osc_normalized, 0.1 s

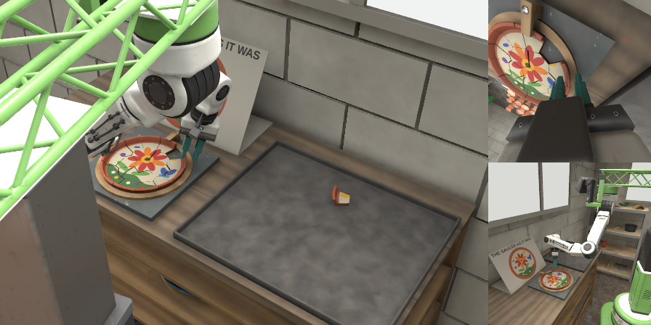R 680 165 919, -10 27 -96, 35 -89 -29, 22. Base. Camera -504 -438 1970, 72 27 -63, 36 -93 1

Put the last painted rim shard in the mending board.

[0.012, -0.124, 0.036, -0.049, -0.020, -0.014, 0.48, 0.000, 0.000, 0.000]
